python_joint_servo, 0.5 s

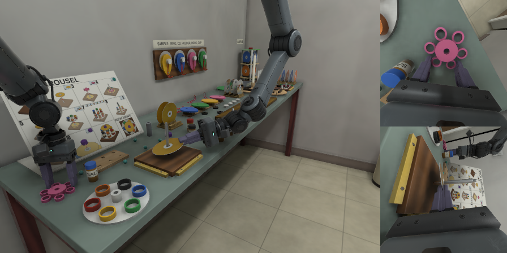R joints -15 36 -70 86 27 27 105, 193 -42 843, 63 75 -22, 14 17 98, 0. L joints 47 41 -92 77 -57 -24 72, 387 294 795, -6 6 -100, 75 66 0, 57. Torso joints 593. Base. Camera -257 527 1164, 55 -76 -35, -81 -58 -3
right.servo_j([-0.261, 0.629, -1.227, 1.506, 0.478, 0.466, 1.840])
right.gripper.move(0.000)
left.servo_j([0.826, 0.717, -1.601, 1.342, -0.987, -0.427, 1.251])
left.gripper.move(0.057)
torso.move(0.593)
base.move(0.000, 0.000, 0.000)

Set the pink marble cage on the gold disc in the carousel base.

right.servo_j([-0.253, 0.596, -1.219, 1.441, 0.465, 0.481, 1.849])
right.gripper.move(0.020)
left.servo_j([0.826, 0.717, -1.600, 1.340, -0.986, -0.424, 1.249])
left.gripper.move(0.047)
